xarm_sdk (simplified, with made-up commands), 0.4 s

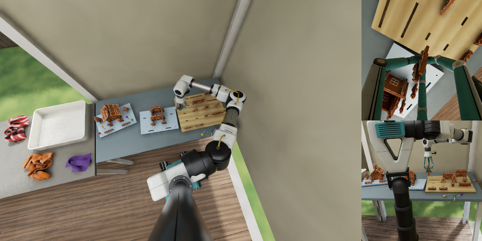R 506 -237 139, 0 0 -100, -98 18 0, 2, tips 0 -10 199, 4 4 198, -4 4 199. Base. Camera 26 -34 1185, 33 -14 -93, -40 -92 0
arm.set_servo_cartesian([505.5, -237.2, 139.4, -179.9, -0.1, -100.5])
arm.set_gripper_position(8)
arm.move_thumb(0.0, -9.7, 199.2)
arm.move_index(4.1, 4.2, 198.5)
arm.move_middle(-4.3, 4.3, 198.8)
base.move(0.0, 0.0, 0.0)

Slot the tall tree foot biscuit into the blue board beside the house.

arm.set_servo_cartesian([535.7, -131.5, 154.9, -179.9, 0.0, -101.6])
arm.set_gripper_position(111)
arm.move_thumb(0.0, 11.7, 191.0)
arm.move_index(-15.4, -15.4, 186.5)
arm.move_middle(15.3, -14.1, 186.8)
base.move(0.0, 0.1, 0.0)
